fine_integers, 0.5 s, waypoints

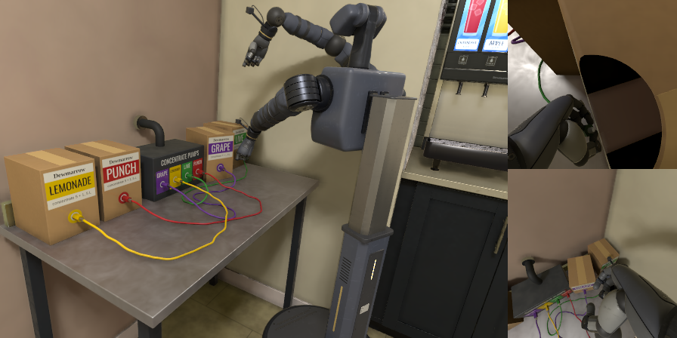R 455 229 543, -8 54 -84, 89 -34 -30, 16, tips 16 25 106, 17 68 108, 6 43 74, -10 40 66, -22 39 60. L 715 70 57, 61 -21 -76, 44 -72 54, 2, tips 17 -33 108, 19 -58 106, 7 -43 64, -10 -42 60, -21 -39 55. Base. Camera -729 903 523, 80 -52 -30, -52 -85 8
45540,22858,54282,-21939,-13905,-3136,1551,1635,2543,10587,1706,6839,10765,647,4349,7408,-1022,4017,6582,-2168,3940,5955,71540,7041,5728,24635,8614,7540,191,1740,-3348,10809,1861,-5760,10621,664,-4319,6431,-982,-4168,6029,-2125,-3939,5506,0,0,0

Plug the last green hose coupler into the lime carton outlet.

45478,22756,54214,-21947,-13909,-3147,1523,1608,2533,10590,1699,6884,10732,648,4352,7420,-1027,4010,6571,-2115,3944,5936,69747,6027,5728,24643,8601,7532,2105,1698,-2007,10548,1695,-6866,10782,551,-4429,7859,-977,-4085,6477,-2159,-3914,5897,-9,1,-2
